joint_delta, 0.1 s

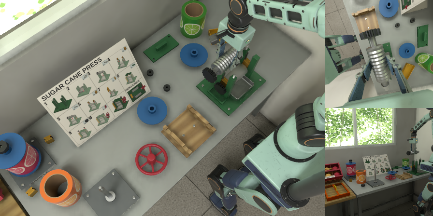R joints -46 2 -47 121 2 59 84, 386 -7 1082, -1 0 -100, 100 6 -1, 50. Torso joints 385. Base. Camera 73 539 1982, 32 -25 -91, -64 -77 -1

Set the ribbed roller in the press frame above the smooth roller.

R548499471483497517425492
